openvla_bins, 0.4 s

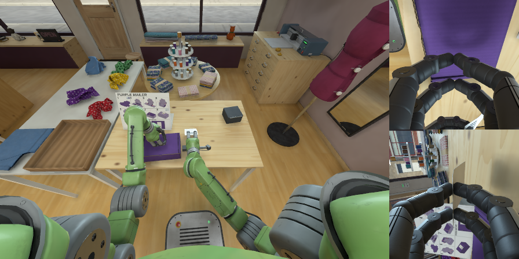R -17 31 753, -7 -51 86, 3 86 51, 0, tips 18 -7 146, 18 5 146, -18 4 146, -18 -7 146. L -186 66 736, 20 47 86, -6 -87 49, 0, tips 19 6 146, 18 -8 146, -18 -5 146, -18 7 146. Base. Camera 780, 0 -61 -79

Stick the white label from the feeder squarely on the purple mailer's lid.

127 128 128 128 128 128 0 128 128 128 128 128 128 128 128 128 128 128 128 127 128 128 128 128 128 1 128 128 128 128 128 128 128 128 128 128 128 128 118 205 131
